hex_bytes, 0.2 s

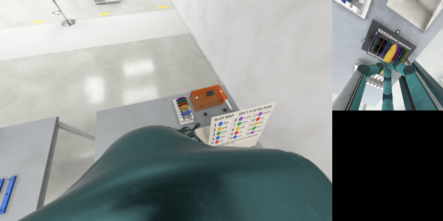R 106 688 142, 0 100 1, 23 1 -97, 0, tips 0 -10 152, 6 4 152, -6 3 152. Base. Camera 1720, 0 89 46, 100 0 0

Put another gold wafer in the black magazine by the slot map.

7D48509DD82480E802FF8800800800800800800800800800800800800
